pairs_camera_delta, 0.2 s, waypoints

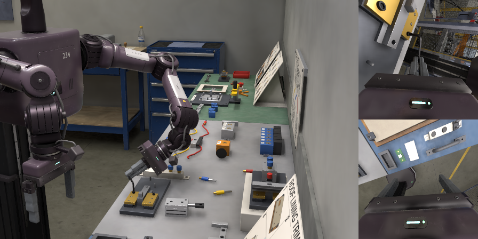R -288 193 972, 1 95 31, -43 28 -86, 110. L -168 186 1440, -81 58 -12, -48 -76 -43, 4. Base. Camera 694, -1 -95 -31

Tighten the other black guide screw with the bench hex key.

R: position x=+1 y=+0 z=+0 rotation rx=-0.1 ry=+0.0 rz=+0.1 | L: position x=-6 y=+2 z=-2 rotation rx=+0.0 ry=-5.4 rz=-2.8 grip=-4 | base forward=+0 left=+0 turn_left=+0.0
